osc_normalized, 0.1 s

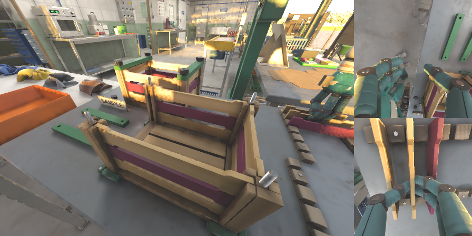R 476 -514 45, -9 6 -99, -88 46 11, 2, tips 0 -11 144, 12 8 146, -12 8 146. L 299 329 252, 0 0 -100, 93 -36 0, 39, tips 0 29 145, 12 -27 146, -12 -28 147. Base. Head -5 38. Camera 194 -8 294, 78 -7 -62, -9 -100 0

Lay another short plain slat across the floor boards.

[-0.001, 0.000, 0.101, 0.000, 0.000, 0.000, 1.00, 0.000, 0.000, 0.000, 0.000, 0.000, 0.000, 0.000, 0.000, 0.000, 0.000, 0.000, 0.000, 0.000, 0.000, 0.000, 0.37, 0.000, 0.000, 0.000, 0.000, 0.000, 0.000, 0.000, 0.000, 0.000, 0.000, 0.000, 0.000, 0.000, 0.000]
